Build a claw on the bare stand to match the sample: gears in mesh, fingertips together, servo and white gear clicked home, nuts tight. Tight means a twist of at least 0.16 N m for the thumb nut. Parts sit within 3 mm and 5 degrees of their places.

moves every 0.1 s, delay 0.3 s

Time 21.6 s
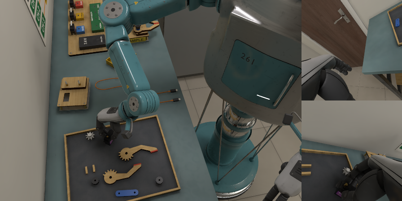C554 R464690351490598482413500548015t515531624i524560625m506561625e473621414 L577666299500600500562500578096t515512623i521394624m504394625e651660307

hold
hold
hold
Rt501510497i499495498m500496498
Rt499500500i500499500m500499500
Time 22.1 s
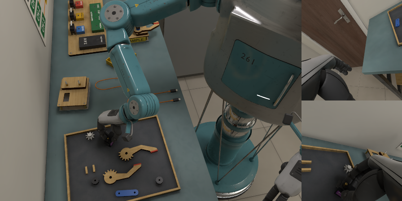C554 R464692352490598483413500548015t516531624i524561625m506561625e473622414 L577666299500600500562500578096t515512623i521394624m504394625e651660307

Rt500499500i500501500m500501500
Rt500499500i500502500m500502500
Rt500499500i500502500m500502500
Rt500498500i500503500m500503500
Rt500495500i500506500m500505500
Rm500505500
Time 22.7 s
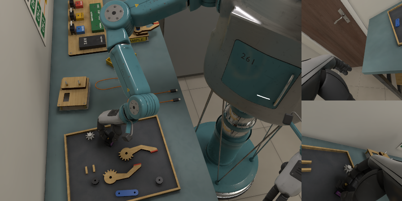C554 R464692351490598482412500548019t516529624i525563625m506563625e473622414 L577666299500600500562500578096t515512623i521394624m504394625e651660307

Rt499498500i499504500
hold
R500499500
R500497500
R500492499502500499500
